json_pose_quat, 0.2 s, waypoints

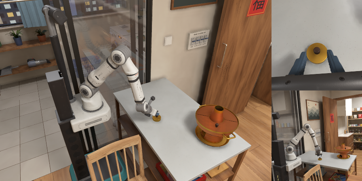R 464 -247 85, 65 27 -72, 40 -92 2, 46. Base. Camera -158 -1188 1059, 37 74 -56, 89 -46 -2
{"arm": {"position": [0.464, -0.247, 0.085], "rotation": [0.069, -0.906, -0.190, -0.371], "gripper": 0.046}, "base": [0.000, 0.000, 0.000]}

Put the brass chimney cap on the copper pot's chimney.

{"arm": {"position": [0.479, -0.240, 0.061], "rotation": [0.069, -0.907, -0.190, -0.371], "gripper": 0.037}}
